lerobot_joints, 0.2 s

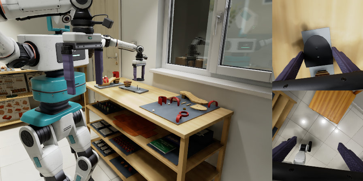R joints 128 48 -110 93 -65 99 -138, 459 -276 319, 0 0 -100, 0 -100 0, 128. L joints 57 109 -76 74 -75 77 -55, 211 725 121, 0 0 -100, -34 -94 0, 87. Torso joints 371. Base. Camera 850 -740 472, -40 87 -28, 91 42 1
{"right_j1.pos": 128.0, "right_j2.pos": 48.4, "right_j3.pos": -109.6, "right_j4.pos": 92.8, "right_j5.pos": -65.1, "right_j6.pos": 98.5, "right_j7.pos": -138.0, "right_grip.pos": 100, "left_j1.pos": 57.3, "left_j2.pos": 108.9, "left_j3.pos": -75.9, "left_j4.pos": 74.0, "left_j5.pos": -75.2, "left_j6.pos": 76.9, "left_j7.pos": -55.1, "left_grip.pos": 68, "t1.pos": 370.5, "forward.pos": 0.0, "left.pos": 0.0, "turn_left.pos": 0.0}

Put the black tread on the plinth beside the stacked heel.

{"right_j1.pos": 128.0, "right_j2.pos": 48.4, "right_j3.pos": -109.6, "right_j4.pos": 92.8, "right_j5.pos": -65.1, "right_j6.pos": 98.5, "right_j7.pos": -137.9, "right_grip.pos": 100, "left_j1.pos": 56.9, "left_j2.pos": 108.5, "left_j3.pos": -79.4, "left_j4.pos": 73.7, "left_j5.pos": -73.8, "left_j6.pos": 73.2, "left_j7.pos": -55.9, "left_grip.pos": 60, "t1.pos": 370.5, "forward.pos": -0.1, "left.pos": 0.0, "turn_left.pos": 0.0}
